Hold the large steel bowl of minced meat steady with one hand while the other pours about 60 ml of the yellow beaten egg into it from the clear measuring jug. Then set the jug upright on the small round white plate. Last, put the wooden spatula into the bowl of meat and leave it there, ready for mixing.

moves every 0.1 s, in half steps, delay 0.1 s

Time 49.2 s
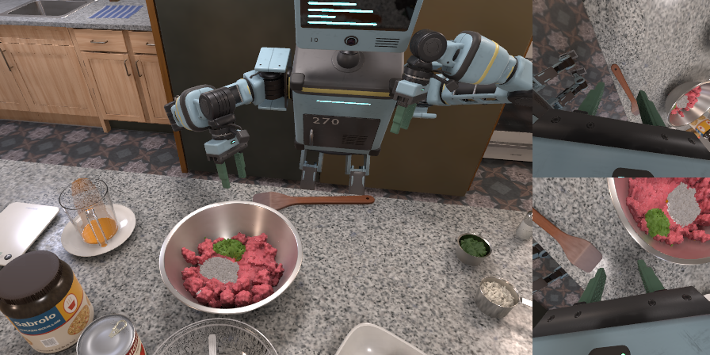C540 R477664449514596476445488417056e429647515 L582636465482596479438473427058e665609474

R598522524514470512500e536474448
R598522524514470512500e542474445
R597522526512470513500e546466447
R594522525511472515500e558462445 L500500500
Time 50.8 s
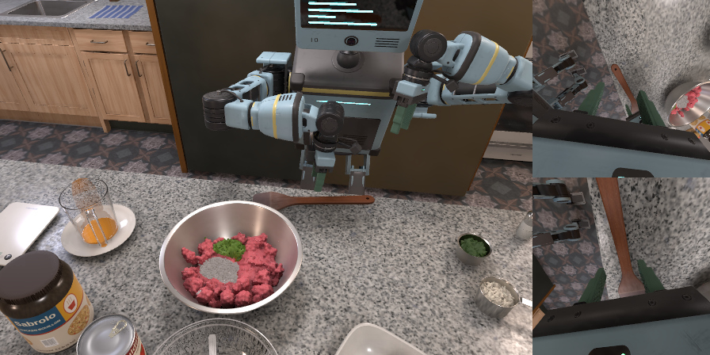C540 R529678463489599500500500400056e462630487 L582636465482596479438473427058e665610474

R499538496
R500554494
R500560494499502499500
R500554497
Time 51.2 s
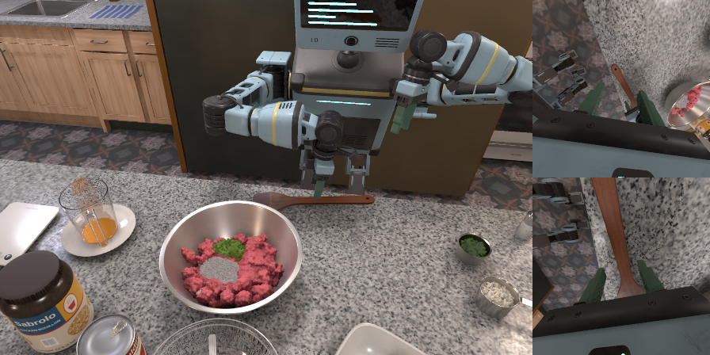C540 R529688462489599500500500400056e462636486 L582636465482596479438473427058e665610474

R499542499
R500528500
R500516500
hold
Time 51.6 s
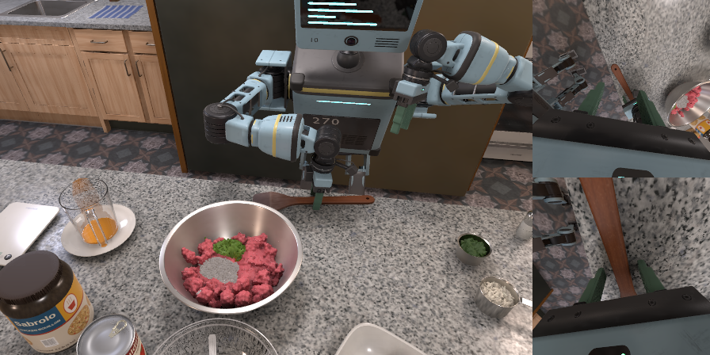C540 R529695462490599500499500400056e461640486 L582636465482596479438473427058e665609474

hold
R500510500500500500460
R500510500500500500460
R500510500500500500460
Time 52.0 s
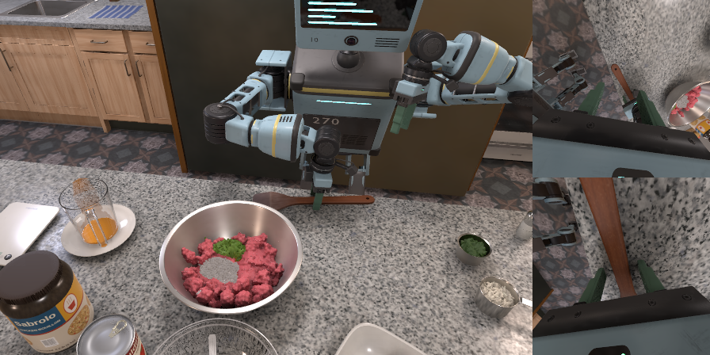C540 R529695462490600500499500400045e461640486 L582636465482596479438473427058e665610474

R500510500499500501462
hold
hold
hold
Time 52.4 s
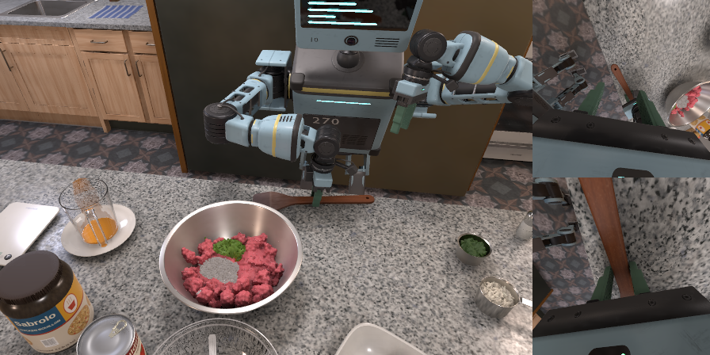C540 R529695462490600500499500400029e461640486 L582636465482596479438473427058e665610474

hold
R500492497
R500472497
R501440499
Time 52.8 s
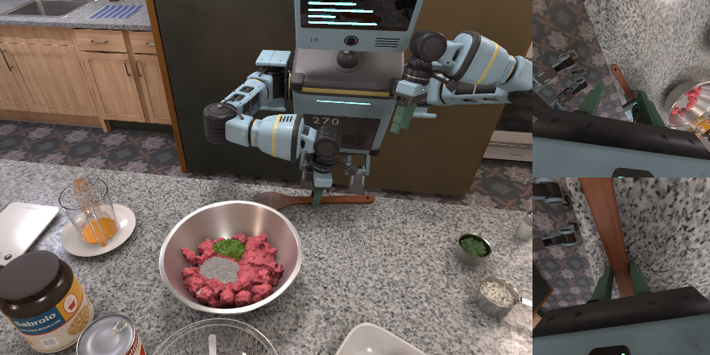C540 R529694461490599500499500400029e462638486 L582636465482596479438473427058e665610474

R500418500e504448504
R497404497500498500500
R495400494500496500500
R491406490503492500500e504432516
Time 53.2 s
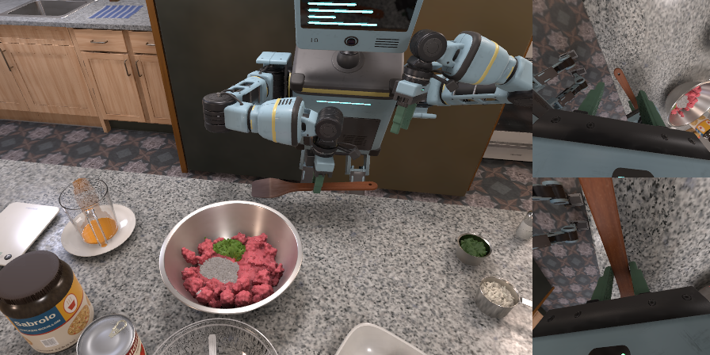C540 R529676461490600499500499400029e462627487 L582636465482596479438473427058e665610474

R488414487503490500500e503432519
R489432488500492500500e501446518
R490458492500494500500e499458517
R495480494e501474510
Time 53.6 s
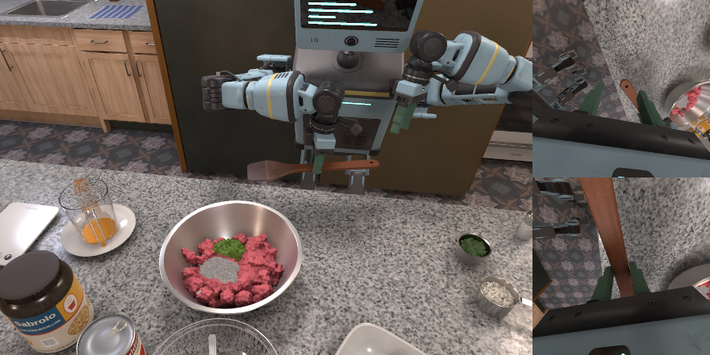C540 R527659459491600500507500400029e462614491 L582636465482596479438473427058e665609474

R499494499
hold
R500500500
R499500499500498500500
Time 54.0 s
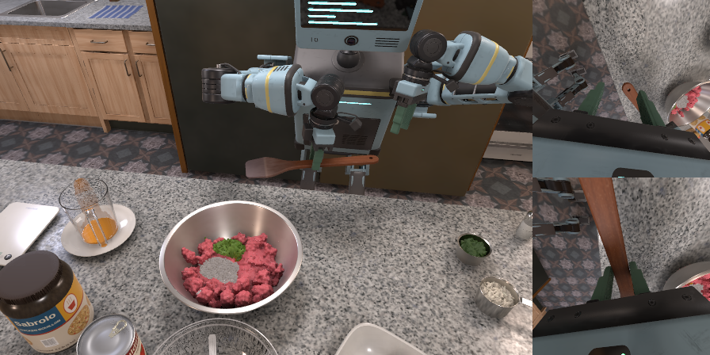C540 R526657458491600500507500400029e463613492 L582636465482596479438473427058e665609474

R492498491500494500500
R482498484500488500500
R470496473501478499500
R461494463500470497500
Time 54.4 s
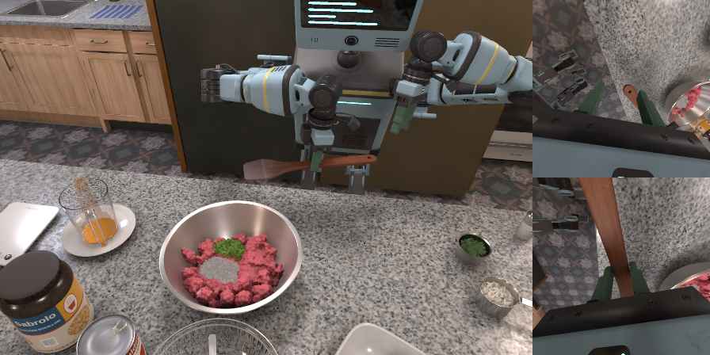C540 R523657456491600499515501401029e461615492 L582636465482596479438473427058e665609474

R454494455500466497500
R453494454500464497500
R453494454501464499500
R453492454501464499500
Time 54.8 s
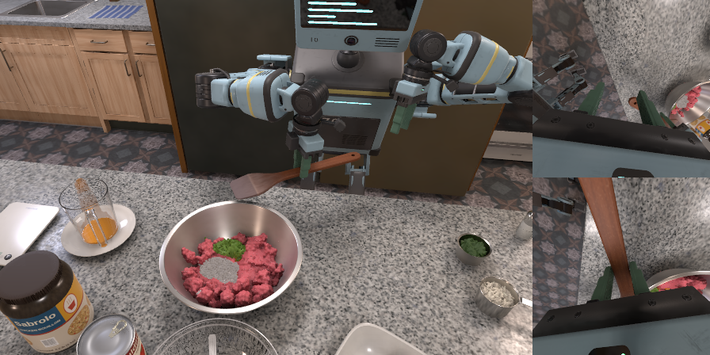C540 R513656446494600498540500408029e457618493 L582636465482596479438473427058e665609474

R453494454500464497500
R451498453502462496500
R451502453504462496500
R453504451506464495500
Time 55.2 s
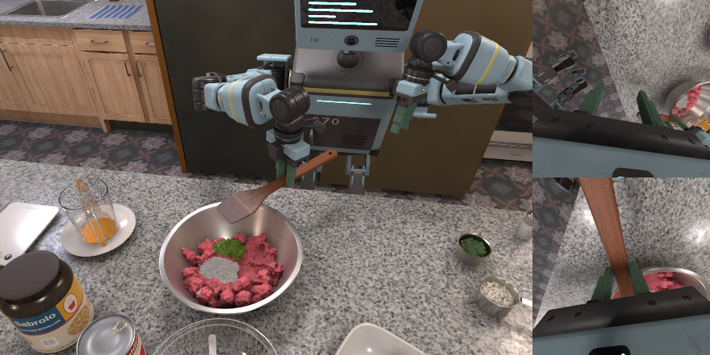C540 R502655436498600498565500424029e455621493 L582636465482596479438473427058e665609474

R451506450507466496500
R450508451507466496500
R451512453509464495500
R453516451510466493500
